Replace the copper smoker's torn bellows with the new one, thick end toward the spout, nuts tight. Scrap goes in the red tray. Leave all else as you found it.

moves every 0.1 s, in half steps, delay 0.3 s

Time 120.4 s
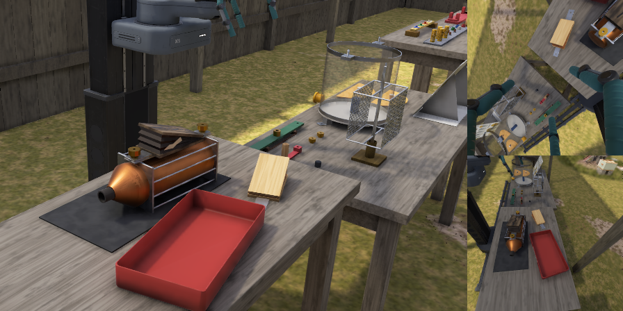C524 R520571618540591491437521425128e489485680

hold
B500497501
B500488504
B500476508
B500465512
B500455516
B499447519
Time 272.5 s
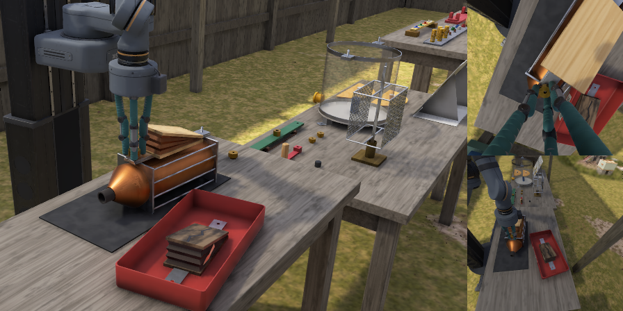C524 R457625525500600500583500555025e453502557

R502500501500608500500
R500500500500608500500
R500500500500608500500
R500500500500608500500
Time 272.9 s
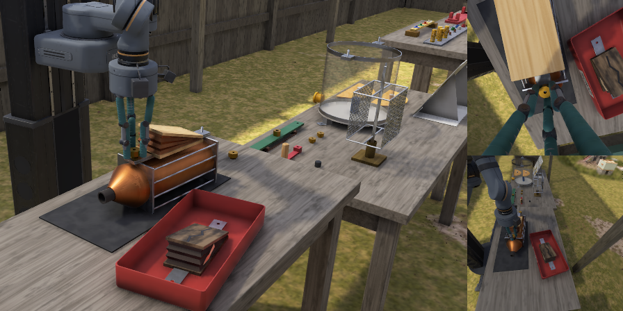C524 R457625525500600500597500476025e453503559

R500500500500608500500
R500500500500610500500
R501500498500608500500
R501500498500606500500
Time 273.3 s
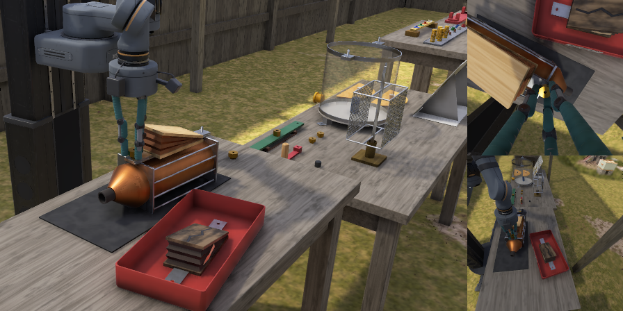C524 R457625525500600500548500412025e454504561

R501500498500588500500
R501500498500562500500
R501500498500532500500
R500500500500510500500
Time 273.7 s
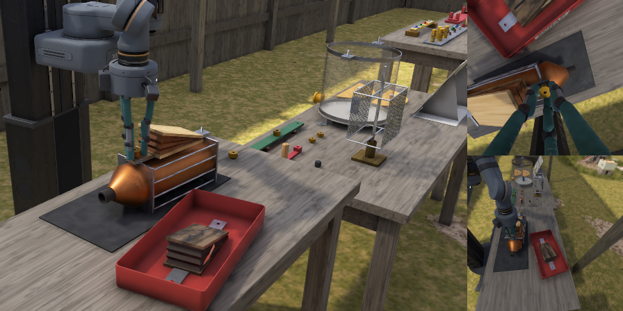C524 R457625525500600500467500405025e454505562

R500500500500502500500
hold
hold
R500502500500504500500
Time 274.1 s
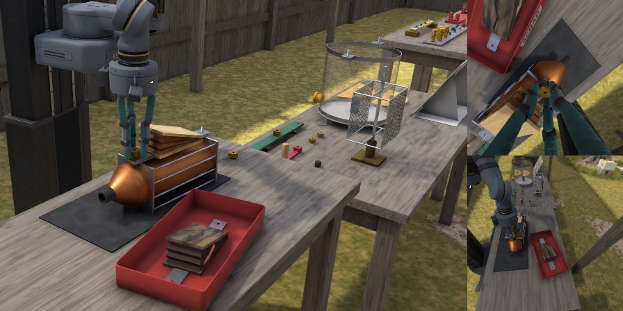C524 R457625525500600500441500419025e454506563

R500504500500512500500
R500506500500526500500
R500508500500540500500
R500508500500548500500
R500508500500550500500
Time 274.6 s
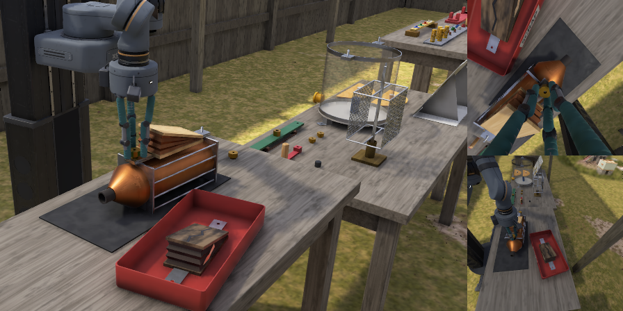C524 R457625525500600500438500422025e454506563

R498508499500544500500
R498508499500534500500
R500508500500522500500
hold
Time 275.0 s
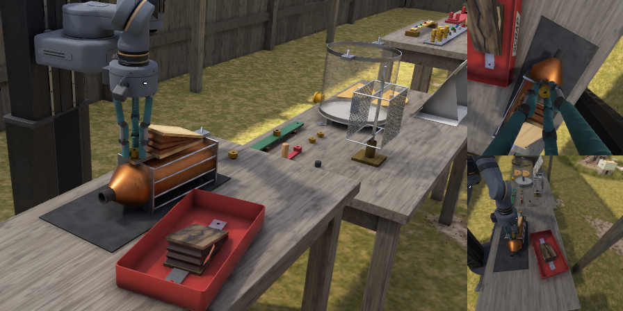C524 R458625525500600500416500446025e455506563

hold
R500508500500508500500
R500508500500514500500
R500508500500516500500
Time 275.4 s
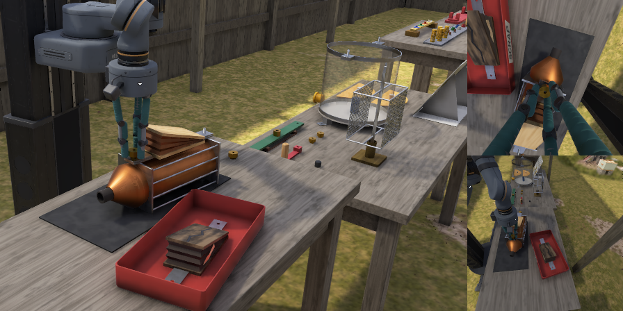C524 R457625525500600500408500460025e454507564

R500508500502514501500
R502508501
hold
hold
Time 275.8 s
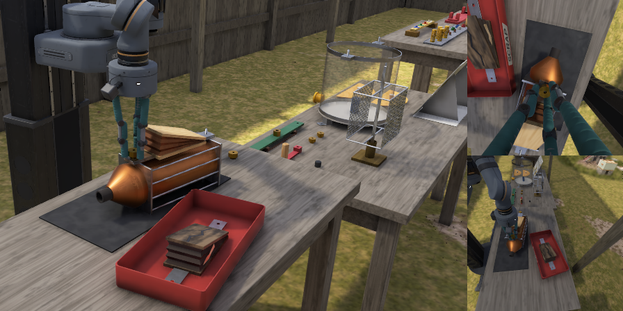C524 R457625525500600499406499466025e454507564

R502504501
R502500501
hold
hold
R500500500501502498517
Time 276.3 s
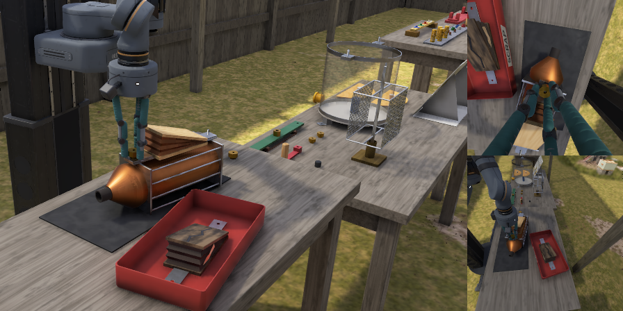C524 R457625525500600499405499468025e455507564

hold
hold
hold
hold
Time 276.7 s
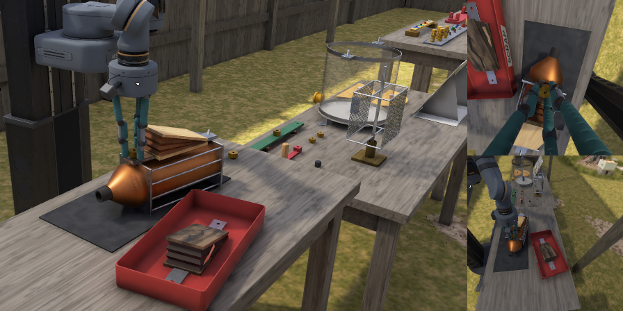C524 R457625525500600499405500469026e454507564

hold
R500492500500494500500
R500476500500486500500
R501454503500472500500
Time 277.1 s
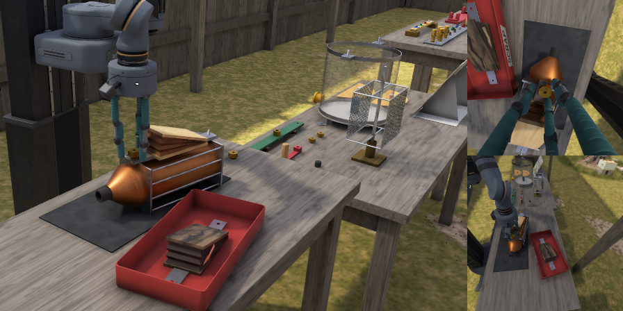C524 R457625525500600500405500469042e454507564

R501432503500456500500
R508424511500442500500
R518432524500432500500
R532450544502424501500
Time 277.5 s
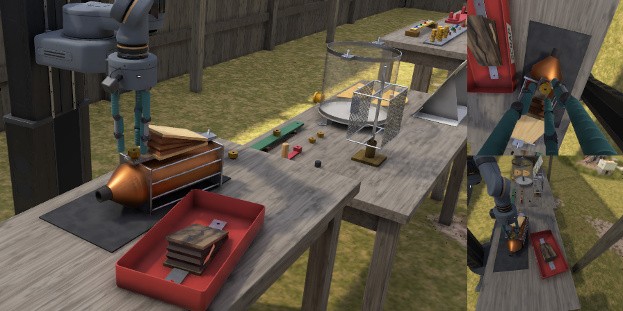C524 R457619525500600500409500458042e454503566

R547470564502416501500
R556486577500412500500
R562496584500412500500
R564500585502412501500
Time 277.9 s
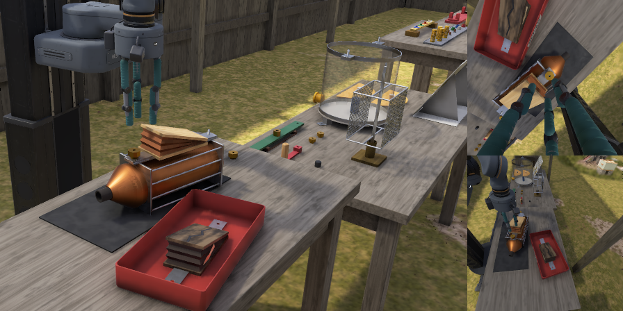C524 R461605530500600500441500420042e455495577

R562500584502412501500
R562500584501412498500
R561500586501410498500
R561500586503410499500
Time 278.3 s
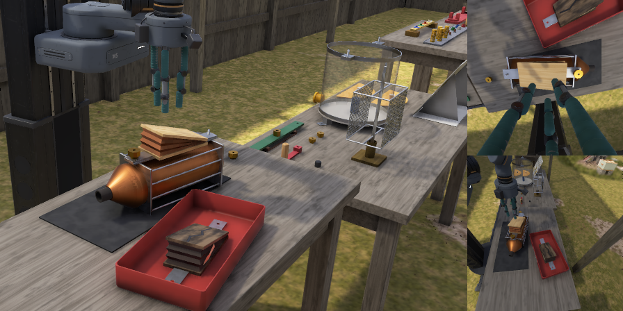C524 R475603548500600499505499400042e460491591

R564500585503412499500
R564500585501412498500
R562500584501412498500
R561498586501410498500
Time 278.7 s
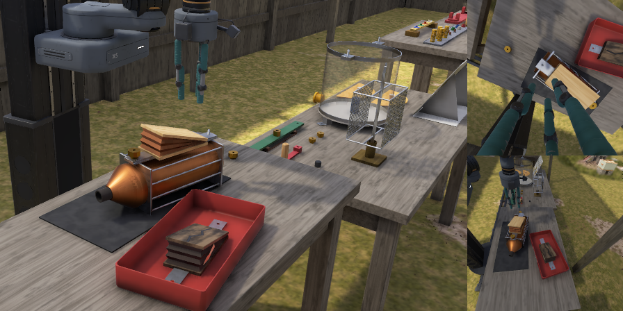C524 R489603567500600500567500426042e464489603

R564498585503410499500
R558506578503416499500
R550518568501424498500
R537536548501436498500
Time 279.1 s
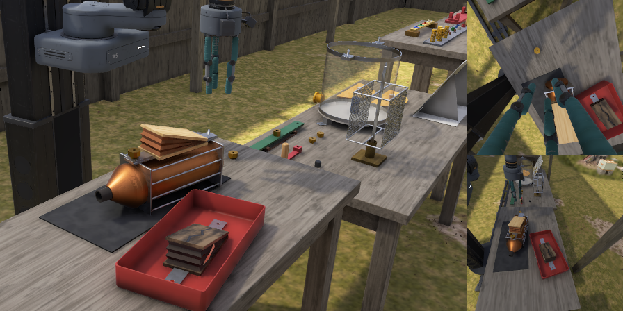C524 R503603586500600500599500485042e469489613

R523558531501448498500
R511580514501456498500
R505596503501460498500
R501602498501464498500e568556472
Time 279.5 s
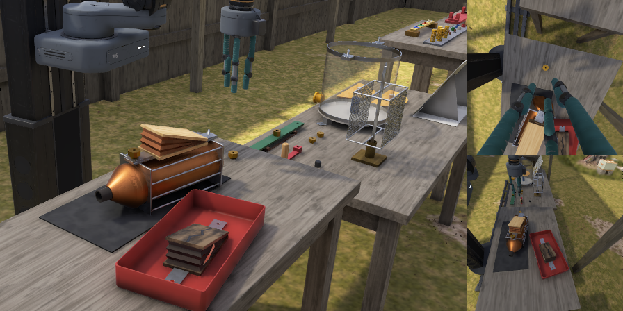C524 R514607601499600500590501543042e476491618

R499600497501466498500e566564472
R498590499501470498500e557562474
R499574497501476498500e543554478
R499554497499482497500e535542481
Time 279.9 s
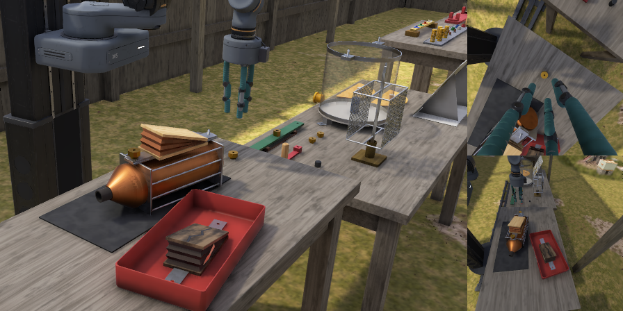C524 R516627603499600500572500570042e491501614

R499536497498488499500e522528491
R499520497500494500500
hold
hold
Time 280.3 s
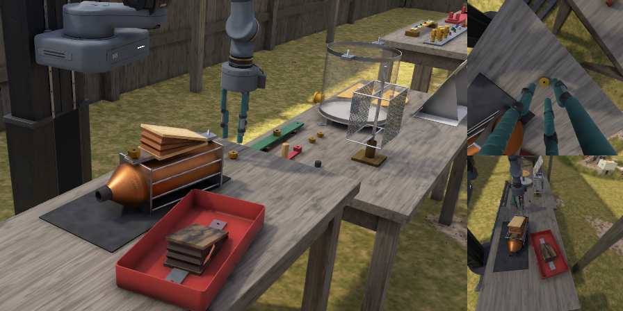C524 R515644603500600501556500583042e502513609

hold
hold
hold
R499514502
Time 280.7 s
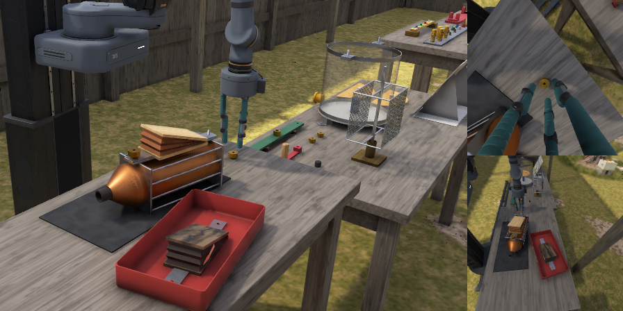C524 R515646603500600501554500584042e503515608

R497530501498498499500
R497540501
R497540501
R498532499
R500520500
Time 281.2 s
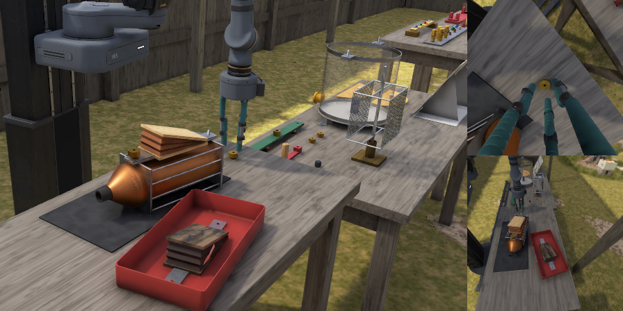C524 R515649603500600500554500584042e505518608

R500510500
hold
hold
R500500500500500500476
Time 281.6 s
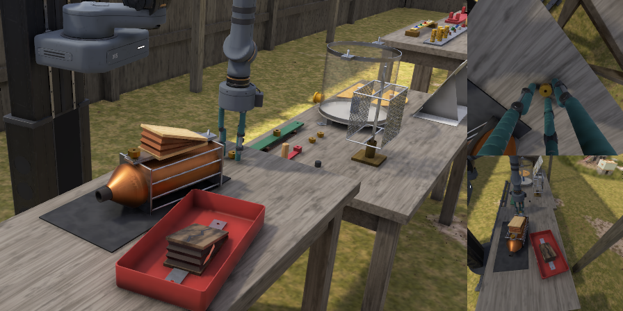C524 R515657603500600500553500585042e508524606

hold
hold
hold
hold
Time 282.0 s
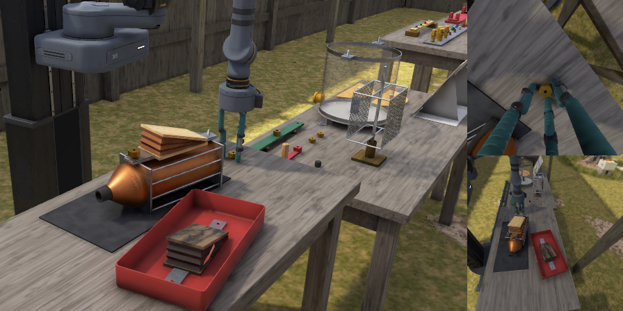C524 R515657603500600500553500585041e508524606

hold
hold
hold
R500496500500498500490
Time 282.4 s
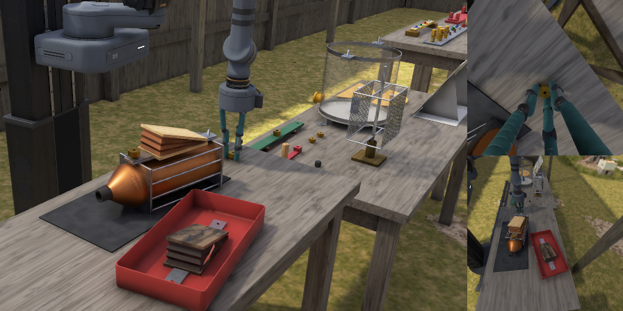C524 R515657603500600500553500585026e508525606

R500484500500490500500
R500466500500482500500
R500440500500470500500
R499418502500460500500
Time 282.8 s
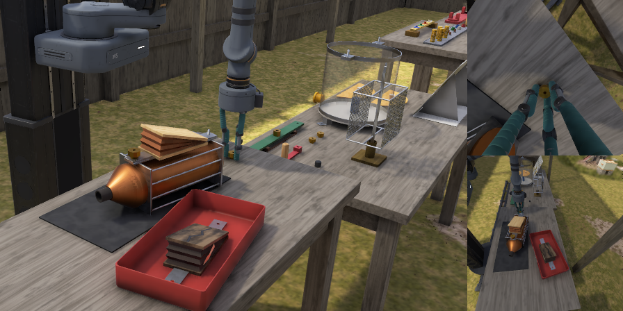C524 R515656603500600500552500585025e508524606

R498404499501450503500
R497396496501442503500
R494394489502434501500
R490398480502426501500
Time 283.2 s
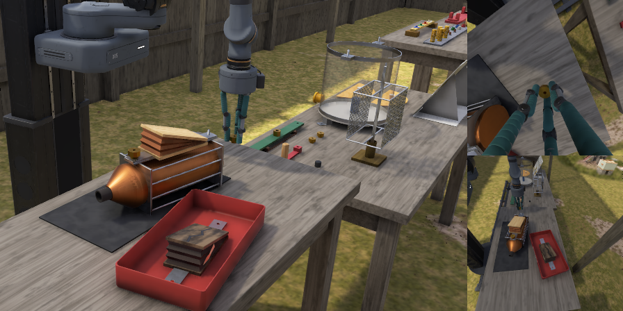C524 R515642603501600499529500596025e502513609

R483412461501414503500
R474430443499406502500
R467454425502400501500
R461474413502398501500
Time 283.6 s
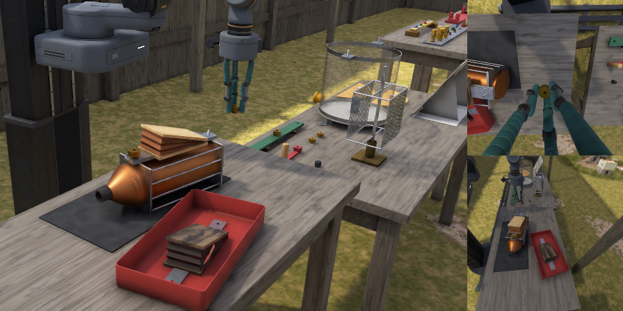C524 R513619599501600500476500597025e486496611

R461490409500404500500
R461498413500412500500
R467504429499428502500
R476508447498444499500
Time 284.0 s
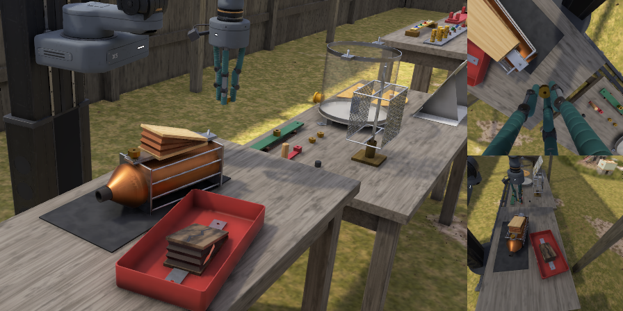C524 R506610582500600500416500555025e474490602

R486512469498466499500
R493514486498484499500
hold
R500502500
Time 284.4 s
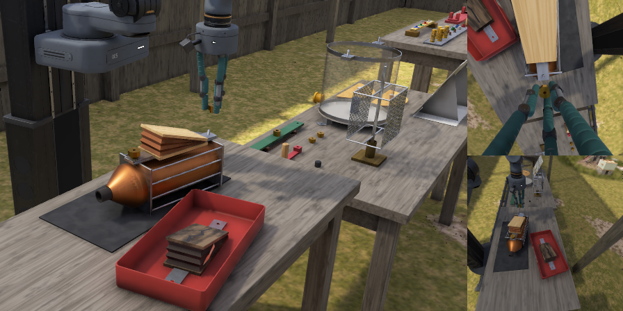C524 R499611568500600500400500508025e469491589

hold
hold
hold
R500500500
hold
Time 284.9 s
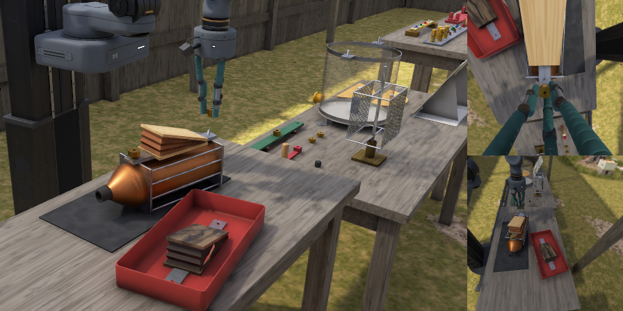C524 R498613567500600500400500504025e470491587

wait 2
R499510497
R497522496
R496530494
R494530493502500501500
R496524494
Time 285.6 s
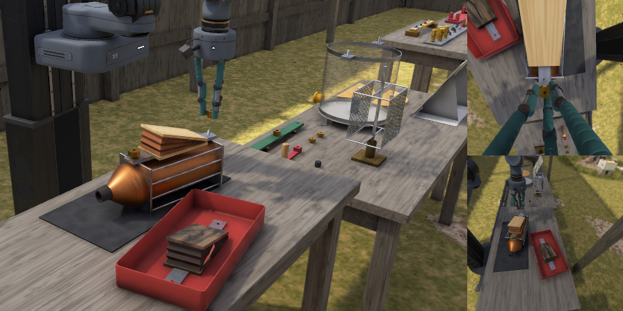C524 R498614567500600500400500504025e470492587

R499516497
hold
hold
hold
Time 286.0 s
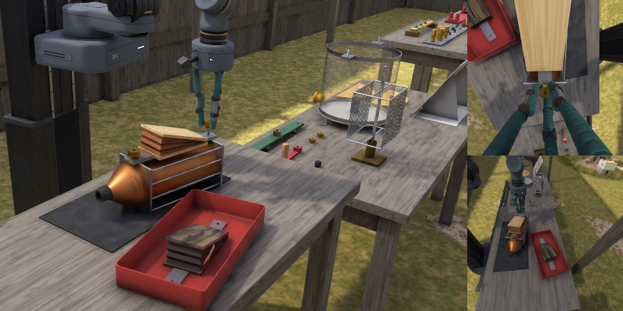C524 R497620566500600501400500504025e474495582

R500500500
hold
R500504500
R500508500
R500510500
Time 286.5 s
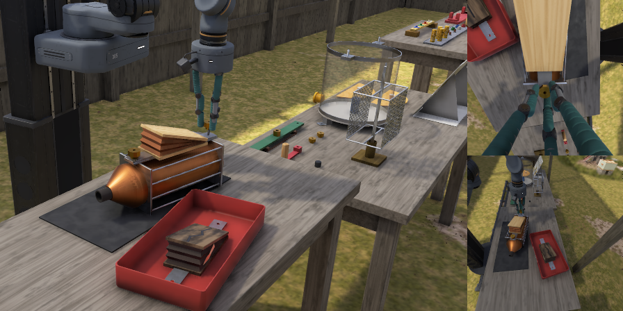C524 R497621566500600501400500504025e475495582

R500510500
R500508500
R500508500
R500510500
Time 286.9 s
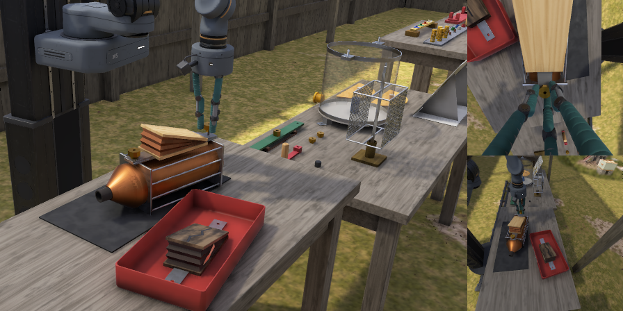C524 R497623566500600501400500504025e476496581

R500500500
hold
hold
hold
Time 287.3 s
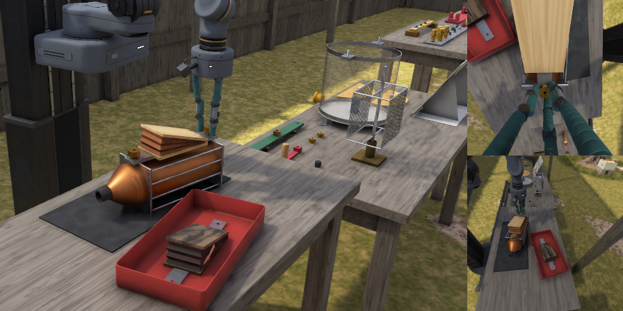C524 R497624566500600501400500504025e477497580

hold
hold
R500500500500504500500
R500500500499520502500
R500500500499542502500
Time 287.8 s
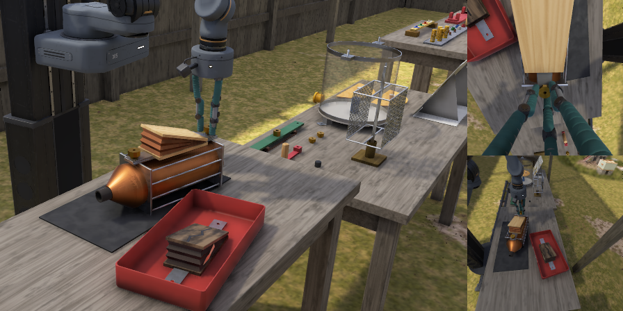C524 R497624566500600501400500504025e477497580

R500500500500572500500
R500500500499596502500
R500500500499606502500
R500500500499608502500
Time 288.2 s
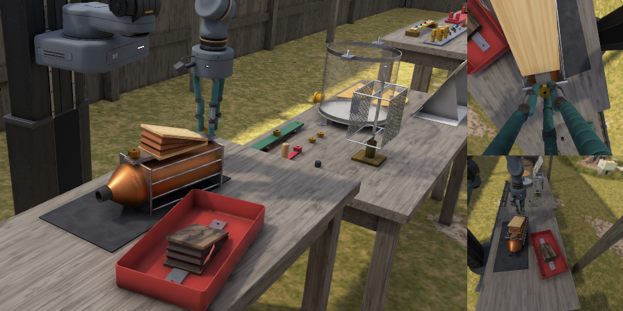C524 R497624566500600501404500527025e478497581

R500500500499608502500
R500500500499608502500
R498500499499608502500
R498500499499608502500
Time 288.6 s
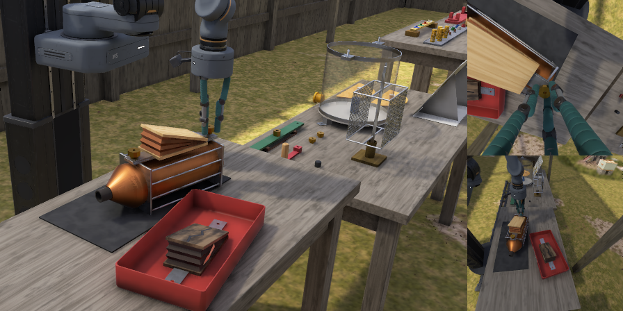C524 R497624566500600501453499588025e478497582

R498500499498608504500
R500500500498608504500
R500500500499610502500
R500500500499610502500
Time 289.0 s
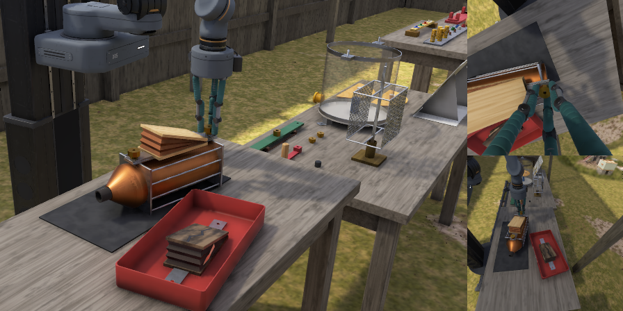C524 R497624566500600500534500594025e478498584

R500500500499608502500
R500500500499608502500
R500500500499610502500
R499502502499608502500
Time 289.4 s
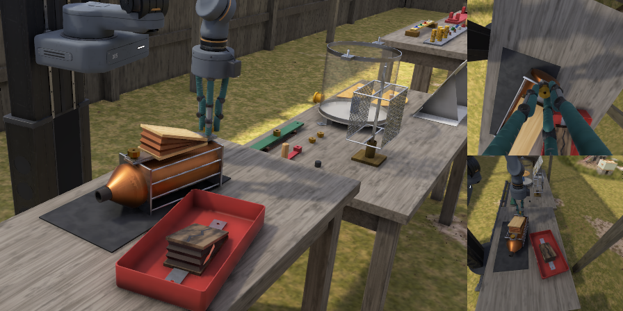C524 R497624566499600500592501539025e479499587

R499502502497608501500
R499502502499608502500
R499502502499608502500
R501502503499610502500
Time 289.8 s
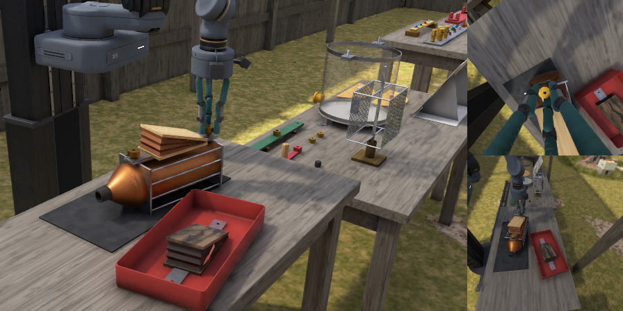C524 R497624566500600500591501458025e479499588

R501502503499610502500
R501502503499604502500
R501502503499582502500
R501502503499558502500
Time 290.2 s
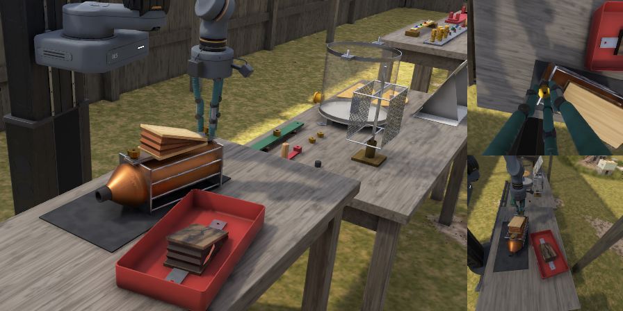C524 R497624566500600500530500404025e478500590

R502502501499530502500
hold
hold
R500500500
